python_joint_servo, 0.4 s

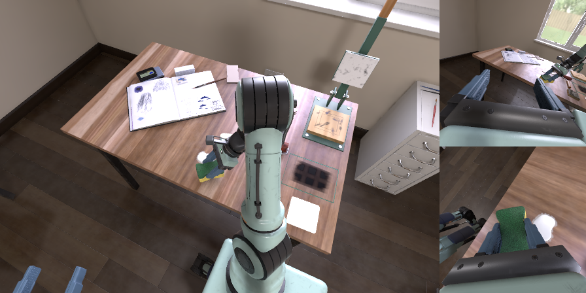R joints 25 8 -40 132 58 50 24, 174 -373 800, 47 39 -79, 64 -77 0, 49. L joints 14 6 2 134 85 63 30, 312 66 977, 40 -90 -16, -91 -41 6, 94. Torso joints 258. Camera -15 -62 1525, 23 -48 -85, -91 -42 0
right.servo_j([0.435, 0.131, -0.701, 2.302, 1.019, 0.876, 0.424])
right.gripper.move(0.049)
left.servo_j([0.247, 0.105, 0.040, 2.339, 1.488, 1.093, 0.525])
left.gripper.move(0.094)
torso.move(0.258)

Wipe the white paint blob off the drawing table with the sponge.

right.servo_j([0.429, 0.270, -0.731, 2.224, 1.122, 0.932, 0.348])
right.gripper.move(0.047)
left.servo_j([0.247, 0.107, 0.040, 2.339, 1.488, 1.093, 0.524])
